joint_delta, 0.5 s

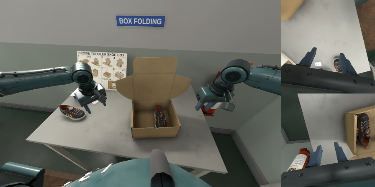R joints 94 55 -94 111 87 -83 46, 458 -232 174, 14 3 -99, -17 98 1, 36. L joints 94 64 -97 121 82 -88 106, 403 281 151, 9 10 -99, -75 66 -1, 67. Torso joints 414. Base. Head 9 41. Camera 112 13 530, 74 11 -66, 15 -99 0

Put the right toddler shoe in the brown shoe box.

R499500499500498501500500 L470611510375487515448500 T501 B500500500
